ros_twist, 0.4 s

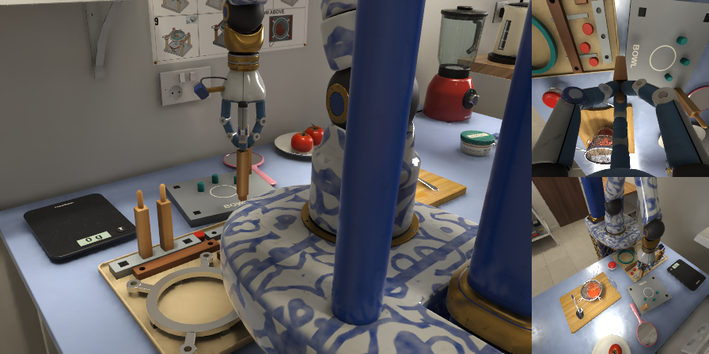R 430 -88 180, 0 1 -100, 77 -63 0, 4, tips 0 -10 145, 9 5 145, -9 5 146. Base. Camera -299 485 526, 69 -60 -42, -65 -76 1

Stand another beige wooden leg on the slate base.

twist: {linear: {x: 0.035, y: -0.208, z: -0.020}, angular: {x: 0.00, y: 0.02, z: -0.12}}
gripper: {position: 0.014}
thumb: {thumb_x: 0.000, thumb_y: 0.000, thumb_z: 0.000}
index: {index_x: 0.000, index_y: 0.000, index_z: 0.000}
middle: {middle_x: 0.000, middle_y: 0.000, middle_z: 0.000}
cmd_vel: {linear: {x: 0.000, y: 0.000}, angular: {z: 0.000}}
